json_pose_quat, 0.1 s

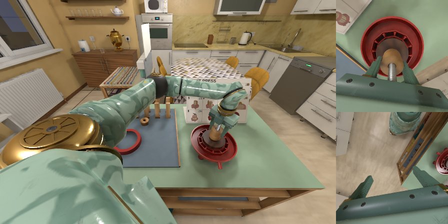R 390 -271 378, 0 0 -100, 0 100 0, 110. L 553 188 140, 0 0 -100, -5 -100 0, 55. Base. Head 50 40. Camera 132 65 566, 49 59 -64, 76 -64 0
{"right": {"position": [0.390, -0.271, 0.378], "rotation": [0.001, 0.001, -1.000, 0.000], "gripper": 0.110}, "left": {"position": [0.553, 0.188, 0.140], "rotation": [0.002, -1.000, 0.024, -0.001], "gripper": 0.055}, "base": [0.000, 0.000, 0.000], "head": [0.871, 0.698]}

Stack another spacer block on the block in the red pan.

{"left": {"rotation": [0.004, -1.000, 0.024, 0.003], "gripper": 0.080}}
